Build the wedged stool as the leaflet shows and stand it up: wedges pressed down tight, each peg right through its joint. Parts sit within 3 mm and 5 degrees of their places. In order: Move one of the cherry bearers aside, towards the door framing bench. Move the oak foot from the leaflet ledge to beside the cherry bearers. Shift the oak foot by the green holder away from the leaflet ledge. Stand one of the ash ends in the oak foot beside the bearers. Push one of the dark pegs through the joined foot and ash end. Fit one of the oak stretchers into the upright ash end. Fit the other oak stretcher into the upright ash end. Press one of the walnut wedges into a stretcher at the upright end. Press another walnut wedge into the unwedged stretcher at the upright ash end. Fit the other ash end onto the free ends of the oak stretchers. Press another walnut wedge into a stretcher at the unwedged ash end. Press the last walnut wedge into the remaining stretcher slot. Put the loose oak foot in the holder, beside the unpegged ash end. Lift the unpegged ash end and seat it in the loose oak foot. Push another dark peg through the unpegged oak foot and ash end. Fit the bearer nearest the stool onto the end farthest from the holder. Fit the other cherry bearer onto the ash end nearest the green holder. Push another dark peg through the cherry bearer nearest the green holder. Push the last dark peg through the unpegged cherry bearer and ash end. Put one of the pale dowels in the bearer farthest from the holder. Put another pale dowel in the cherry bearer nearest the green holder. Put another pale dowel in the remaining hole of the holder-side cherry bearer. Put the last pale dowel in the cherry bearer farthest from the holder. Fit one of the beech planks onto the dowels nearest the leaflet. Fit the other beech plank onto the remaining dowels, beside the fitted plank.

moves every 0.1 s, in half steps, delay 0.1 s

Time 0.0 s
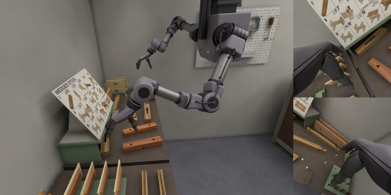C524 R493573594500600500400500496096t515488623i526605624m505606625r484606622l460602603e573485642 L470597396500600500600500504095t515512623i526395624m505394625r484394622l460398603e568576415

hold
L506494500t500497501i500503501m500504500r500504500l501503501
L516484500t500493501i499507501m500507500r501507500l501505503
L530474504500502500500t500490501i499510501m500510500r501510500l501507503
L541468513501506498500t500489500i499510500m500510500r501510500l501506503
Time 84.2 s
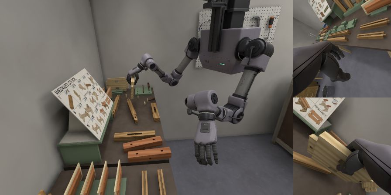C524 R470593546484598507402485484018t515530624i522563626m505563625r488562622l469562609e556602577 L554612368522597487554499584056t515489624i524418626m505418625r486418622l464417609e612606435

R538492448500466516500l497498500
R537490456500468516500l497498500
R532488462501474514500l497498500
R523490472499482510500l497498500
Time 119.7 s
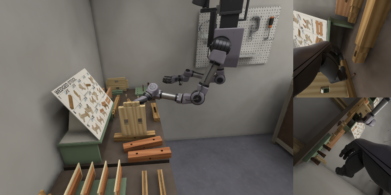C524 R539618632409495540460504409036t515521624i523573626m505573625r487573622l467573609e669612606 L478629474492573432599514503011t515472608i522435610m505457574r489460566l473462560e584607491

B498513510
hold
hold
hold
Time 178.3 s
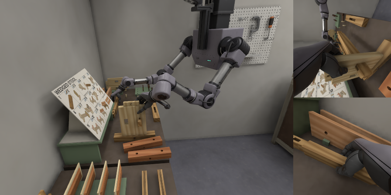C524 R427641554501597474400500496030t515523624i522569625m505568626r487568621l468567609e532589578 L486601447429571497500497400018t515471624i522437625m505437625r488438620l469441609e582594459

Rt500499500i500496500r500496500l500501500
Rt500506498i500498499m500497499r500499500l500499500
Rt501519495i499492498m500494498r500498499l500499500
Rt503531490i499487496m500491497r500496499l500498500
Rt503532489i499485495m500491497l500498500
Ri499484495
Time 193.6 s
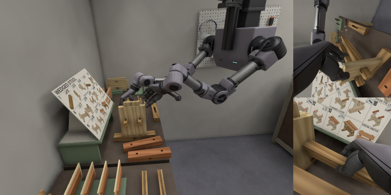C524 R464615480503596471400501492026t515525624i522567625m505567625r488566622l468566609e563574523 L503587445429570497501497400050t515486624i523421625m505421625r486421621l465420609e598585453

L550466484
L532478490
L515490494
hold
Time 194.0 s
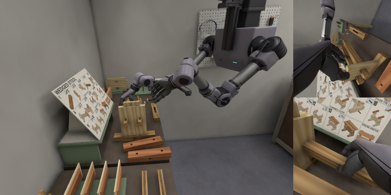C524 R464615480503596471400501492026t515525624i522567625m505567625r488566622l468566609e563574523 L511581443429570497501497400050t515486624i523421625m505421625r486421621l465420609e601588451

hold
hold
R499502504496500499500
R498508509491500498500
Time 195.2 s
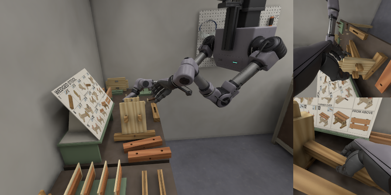C524 R463625487505584445400501492026t515525624i522567625m505567625r488566622l468566609e564584535 L511582443429571497501497400050t515486624i523421625m505421625r486421621l465420609e601588451

R498508509493500499500
R499504504
R497500503499500502500
hold
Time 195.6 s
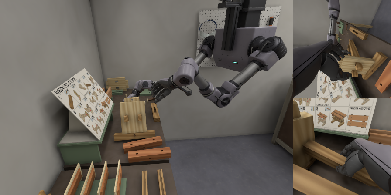C524 R463626488505582442400500491026t515525624i522567625m505567625r488566621l468566609e565585537 L511581443429570497501497400050t515486624i523421625m505421625r486421621l465420609e601588451

hold
R500498500
R500500500t502524493i500489497m500493498r500495498l500499500
Rt501508498i500496499m500498499r500498499
Rt500499500i500501500m500501500r500501500l500501500
hold
Ri500501500m500501500r500501500l500502500
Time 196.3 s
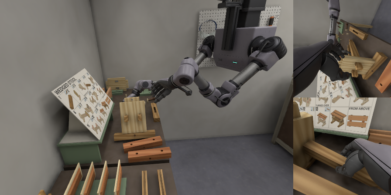C524 R463626488505582442400500491030t516523624i522569625m505568625r487567621l468567609e565585537 L510581443429570497501497400050t515486624i523421625m505421625r486421621l465420609e601588451

Rt500500499i500501500m500501500r500501500l500502500
Rt500498500i500503500m500503500r500503500l499503500
Rt500494500i501506500m500506500r499507500l498507500
Rt500493500i501507500m500508500r499508500l498509500
Rt500496500m500505500
Ri500502500
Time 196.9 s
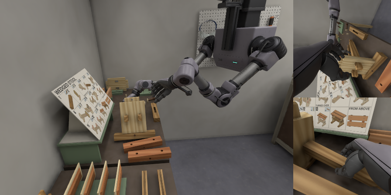C524 R463626488505582442400500491043t516517624i523575625m505575625r487575621l466576609e565585537 L510581443429570497501497400050t515486624i523421625m505421625r486421621l465420609e601588451

hold
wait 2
R500492506t500501500
R500482513
R498468524
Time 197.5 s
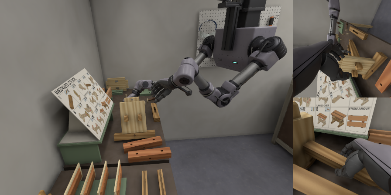C524 R463625489505582442400500492044t516517624i523576625m505576625r487576621l466577609e565586538 L510581443429570497501497400050t515486624i523421625m505421625r486421621l465420609e601588451

R496456530
R497460526
R500474518
R501488508498500499500
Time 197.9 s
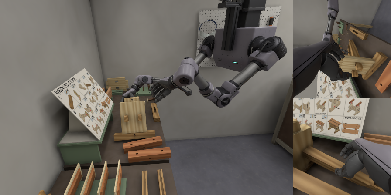C524 R463617495504582442400500492044t516517624i523576625m505576625r487576621l466577609e564587541 L510581443429570497501497400050t515486624i523421625m505421625r486421621l465420609e601588451

hold
hold
R500500500
hold
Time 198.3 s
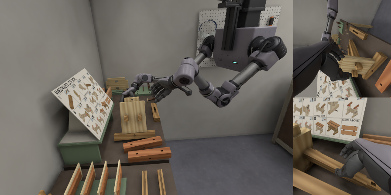C524 R463616495505581442400500492044t516517624i523576625m505576625r487576621l466577609e564587542 L510581443429570497501497400050t515486624i523421625m505421625r486421621l465420609e601588451

Rt499497501i500504501m500496498r500499500
Rt499488502i501514502m500480487r501488496l501494500
Rt499478500i502522500m500473471r502468476l505475492
Rt500476498i502521498m500475459r502466456l508461470
Rt501483497i502514497m500488466r501481457l506469456
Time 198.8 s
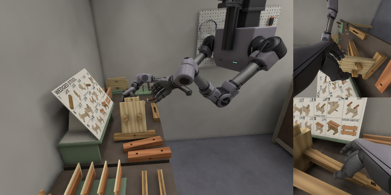C524 R463616495505581442400500492061t514497625i525598626m505547595r489544596l471549598e564587542 L510581443429570497501497400050t515486624i523421625m505421625r486421621l465420609e601588451

Rt501491498i501507499m500496484r500495474l502489464
Rm500498493r500501489l500499483
Rm500500496r500500494l500500495
Rl500500496
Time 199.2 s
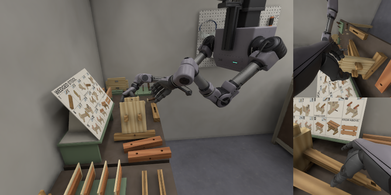C524 R463616495505581442400500492071t515488623i526605625m505543576r489540568l473537562e564587542 L510581443429570497501497400050t515486624i523421625m505421625r486421621l465420609e601588451

R500500503t500502500i500495501 L501498498
R503502513503502500500t500505501i499491501 L508492494
R505506528507504501500t500508501i499490501 L519484487502498501500
R512512554513506500500t500509501i499490500 L538472477505496504500
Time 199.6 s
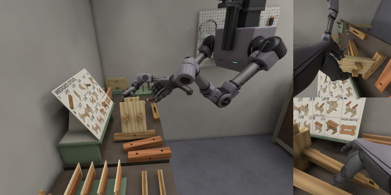C524 R463616498504583444400500493062t515493624i525596626m505544574r489540566l473537559e565588543 L512580441429570497501497400050t515486624i523421625m505421625r486421621l465420609e601588449

R518518581520508498500t499510501i499490500 L557460469507494504500
R522516592524510499500t499510500i499490500 L571454471506496502500
R526512597525512498500t500511500i499490500 L583450476503498503500
R530510598525514498500t500511500i499490500 L590454486
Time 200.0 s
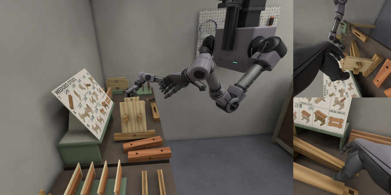C524 R468620518501591458400501501042t515506625i524583626m505544574r489540566l473537559e571595551 L527569435427568497505501400050t515486624i523421625m505421625r486421621l465420609e609593437

R534506599527514499500t500511500i499490500 L591462498498502499500
R538500597527514499500t500510500i500495500 L590470505495506496500
R540496596527514499500t500498500 L582476511497506495500
R543494596527516499500t500505499i499490498m500500499r500500498l500500499 L563484511497506495500
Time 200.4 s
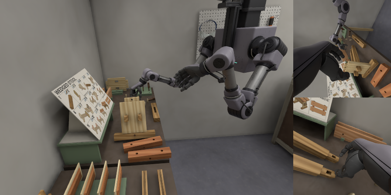C524 R476620540497597477401500512028t515516625i523575626m505544574r489540566l473537559e578601561 L547562436428569497502498400050t515486624i523421625m505421625r486421621l465420609e619594424

R542498593527516499500t500499500i500498500m500499500r500500499l500501500 L540494508497504495500
R535506592528512500500t500504500 L517498504
R530516595533510501500t500503500i500500501r500500501l500500501
R525524594536508501500t501513498i499489497m500500498r500500499l500500498
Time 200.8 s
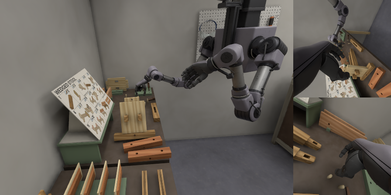C524 R484622562495600498402496522024t515518624i523571626m505543574r489540565l473538559e585604572 L552561437429571497501496400050t515486624i523421625m505421625r486421621l465420609e622594421

R525526594537506502500t500502500i500501500m500501500r500500501l500499500 L500500500
R527522593537502502500
R528518591538502501500m500500501r500500501l500500501
R528510588538502501500
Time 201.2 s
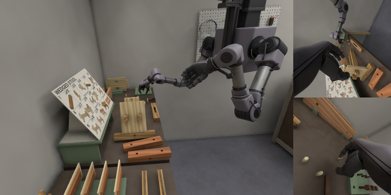C524 R490626584494596526403488522022t515521624i523572626m505544574r489540566l473537559e593606582 L552561437429571497500497400050t515486624i523421625m505421625r486421621l465420609e622594421

R527506583537500502500
R528502578538498501500
R529498574537496500500
R526492569537494500500
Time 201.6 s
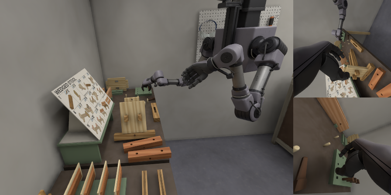C524 R496626602493585552403482516022t515520624i523572626m505543574r489540566l473538559e600605593 L552561437429571497501497400050t515486624i523421625m505421625r486421621l465420609e622594421

R524490565537494500500
R523488556534494500500
R523486548533494499500
R515488536526494501500
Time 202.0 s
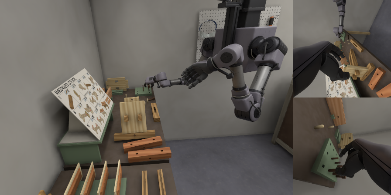C524 R501623616490568572402479506022t515520624i523572626m505543574r489540566l473538559e607602602 L552561437429571497501497400050t515486624i523421625m505421625r486421621l465420609e622594421

R509494521516496500500
R505498509
R500498503503500500500
hold
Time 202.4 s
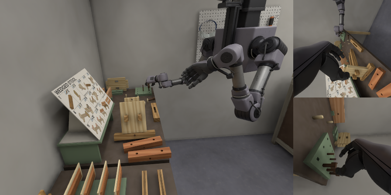C524 R502622619489563577402479503022t515520624i523572626m505543574r489540566l473538559e609601605 L552561437429571497501497400050t515486624i523421625m505421625r486421621l465420609e622594421

hold
R499506507
R497512516
R495520527498500499500
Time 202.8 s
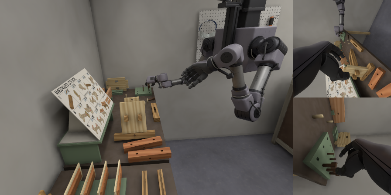C524 R502623620489563577402479503022t515520624i523572626m505543574r489540566l473538559e609601606 L552561437429571497501497400050t515486624i523421625m505421625r486421621l465420609e622594421

R495526535
R494526532
R497522526
R499516517
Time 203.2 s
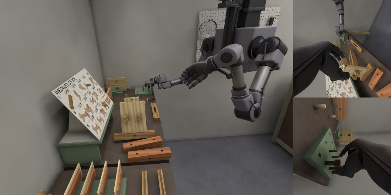C524 R501628627489563577402479503022t515520624i523572626m505543574r489540566l473538559e608599609 L552561437429571497501497400050t515486624i523421625m505421625r486421621l465420609e622594421

R498510512
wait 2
R500500500
hold
Rt500503500i500498500
Rt500506500i499494500
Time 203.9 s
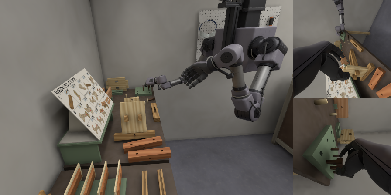C524 R501630629489563577402479503021t515521624i523572626m505543574r489540566l473538559e608598610 L552561437429571497501497400050t515486624i523421625m505421625r486421621l465420609e622594421

hold
Rt500505500i499494500
Rt500504500i499494500
Rt500504500i499494500
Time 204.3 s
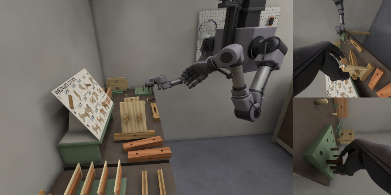C524 R501630629489563577402479503011t515528624i522564626m505543574r489540566l473538559e608598610 L552561437429571497501497400050t515486624i523421625m505421625r486421621l465420609e622594421

Rt500504500i499494500
Rt500505500i499494500
Rt501505499i500494498
Rt502513496i499487494m500500497r500500497l500500498
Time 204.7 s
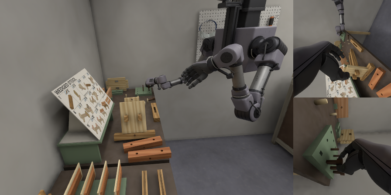C524 R501629628489563577402479503007t515530625i522560627m505543574r489540566l473538559e608598610 L552561437429571497501497400050t515486624i523421625m505421625r486421621l465420609e622594421

Rt502520492i498480490
Rt502521492i498480491m500500497r500500497l500500497
Rt503522492i498479491m500500497r500500497
Rt504521493m500500497r500500497l500500498
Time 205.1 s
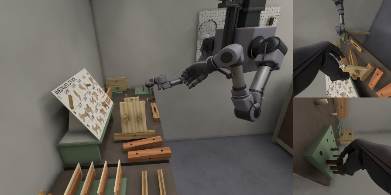C524 R500630628489563577402479503005t513531624i522559625m505543570r489540562l473538556e608598610 L552561437429571497501497400050t515486624i523421625m505421625r486421621l465420609e622594421

Rm500500497r500500497l500500498
Rm500500497r500501497l500500498
hold
Rm500500497r500501497l500501498
R500492500
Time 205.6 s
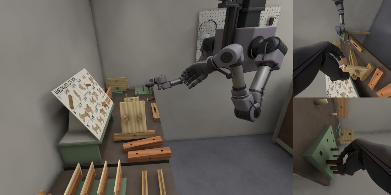C524 R501629628489563577402479503005t514531624i521559625m505544566r488541558l473538553e608598610 L552561437429571497501497400050t515486624i523421625m505421625r486421621l465420609e622594421

R500482500
R500468500m500501498r500501499l500501499
R498452499
R492442491498502499500
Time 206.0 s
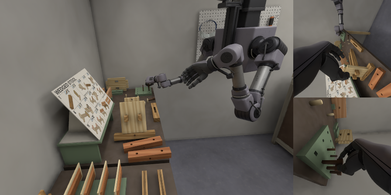C524 R500623628489563577402479503005t513531624i521559625m505544563r488542556l472539552e608596613 L552561437429571497501497400050t515486624i523421625m505421625r486421621l465420609e622594421

R483436483497504500500t505521493r500501500l500501499
R472434468493506502500
R467440462492508501500
R473454467494506500500
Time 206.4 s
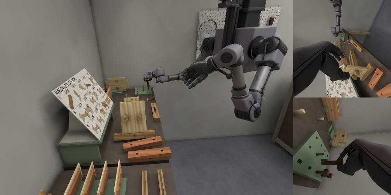C524 R495609622492567574403479508005t513531624i521559625m505545563r488543556l472540551e599596609 L552561437429571497501497400050t515486624i523421625m505421625r486421621l465420609e622594421

R482470477496504502500
R492486491t506521493
R497496497
hold
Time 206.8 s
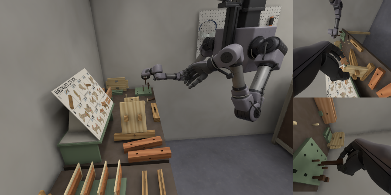C524 R493605619493568573403478510005t513531624i521559625m505545563r488543556l472540551e595597605 L552561437429571497501497400050t515486624i523421625m505421625r486421621l465420609e622594421

hold
B501502500
B503508500
Rt507522493 B506516500
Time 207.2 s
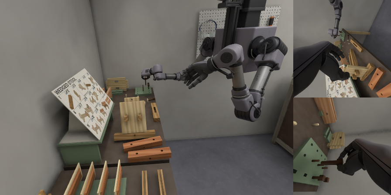C524 R493605618493568573403478510005t513531624i521559625m505545563r488543556l472540551e595597603 L552562436429571497501497400050t515486624i523421625m505421625r486421621l465420609e622594419

B510525500
B513533500
B515539500
B518545500
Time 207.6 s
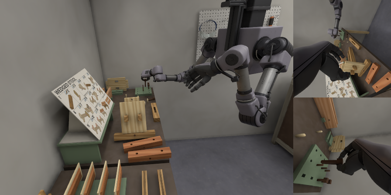C524 R492605604492568573403478510006t515531624i522559625m505545563r488543556l472540551e595597589 L552561421429571497501497400050t515486624i523421625m505421625r486421621l465420609e622594405

B521552500
B522556500
B523560500
B524561500
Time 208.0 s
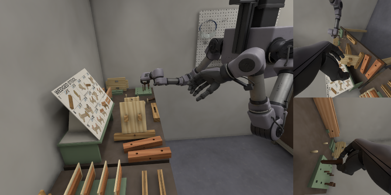C524 R492605577492568573403478510006t515531624i522559625m505545563r488543556l472540551e594597563 L551561395429571497501497400050t515486624i523421625m505421625r486421621l465420609e621594378

B525563500
B525563500
B524563500
B523560500
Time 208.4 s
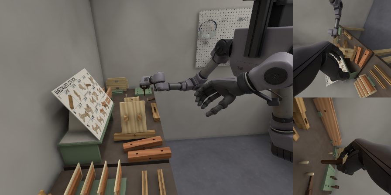C524 R491605547492568573403478510006t515531624i522559625m505545563r488543556l472540551e593597533 L551561364429571497501497400050t515486624i523421625m505421625r486421621l465420609e620594348

B523558500
B522554500
B519547500
B516542500
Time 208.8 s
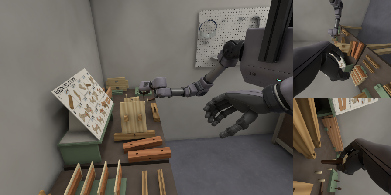C524 R490605521492568573403478510006t515531624i522559625m505545563r488543556l472540551e593597507 L550561339429571497501497400050t515486624i523421625m505421625r486421621l465420609e620594322

B513535500
B511528500
B508520500
B505512500
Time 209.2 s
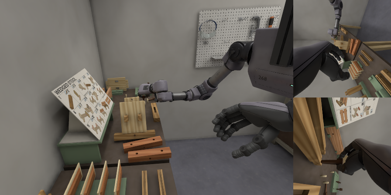C524 R490605507492568573403478510006t515531624i522559625m505545563r488543556l472540551e592597493 L550561325429571497501497400050t515486624i523421625m505421625r486421621l465420609e619594309

hold
hold
hold
hold
